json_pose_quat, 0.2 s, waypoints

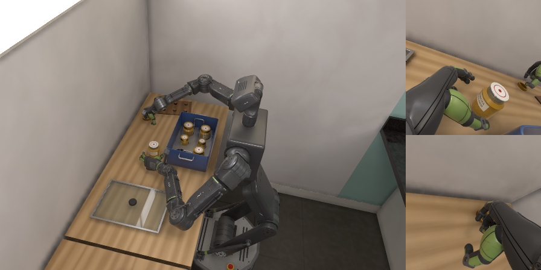R 606 -264 84, -1 0 -100, 80 -60 0, 35, tips 15 13 111, 15 81 112, 6 44 74, -10 40 66, -21 39 60. L 498 -14 68, 19 -88 -44, -98 -21 1, 90, tips 15 6 124, 23 -99 125, 6 -99 125, -10 -40 66, -21 -39 60. Base. Camera 87 1121 1348, 9 -73 -68, -97 -20 9
{"right": {"position": [0.606, -0.264, 0.084], "rotation": [0.001, -0.894, -0.448, 0.004], "gripper": 0.035, "thumb": [0.015, 0.013, 0.111], "index": [0.015, 0.081, 0.112], "middle": [0.006, 0.044, 0.074], "ring": [-0.010, 0.040, 0.066], "little": [-0.021, 0.039, 0.060]}, "left": {"position": [0.498, -0.014, 0.068], "rotation": [0.334, 0.662, -0.532, 0.410], "gripper": 0.090, "thumb": [0.015, 0.006, 0.124], "index": [0.023, -0.099, 0.125], "middle": [0.006, -0.099, 0.125], "ring": [-0.010, -0.040, 0.066], "little": [-0.021, -0.039, 0.060]}, "base": [0.000, 0.000, 0.000]}

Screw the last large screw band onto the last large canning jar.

{"right": {"position": [0.629, -0.311, 0.073], "rotation": [-0.001, -0.882, -0.471, 0.000], "gripper": 0.034, "thumb": [0.015, 0.012, 0.111], "index": [0.015, 0.080, 0.112], "ring": [-0.010, 0.040, 0.065]}, "left": {"thumb": [0.015, 0.007, 0.124], "ring": [-0.010, -0.040, 0.065]}}
